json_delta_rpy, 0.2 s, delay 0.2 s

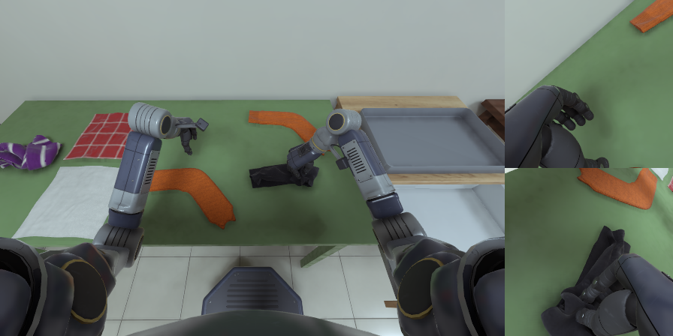R 466 -166 829, 2 -18 -98, -10 98 -18, 1, tips 14 34 125, 21 50 126, 1 50 127, -12 47 122, -28 49 109. L 544 208 903, -1 0 -100, -100 0 1, 53, tips 15 -13 125, 21 -81 126, 4 -81 125, -13 -81 122, -27 -83 109. Base. Head 0 56. Camera 105 0 1411, 56 0 -83, 0 -100 0

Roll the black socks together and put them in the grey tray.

{"right": {"position": {"x": 0.1, "y": 1.5, "z": 10.4}, "rotation": {"roll": -5.5, "pitch": -0.4, "yaw": 0.0}, "grip": 0.00}}
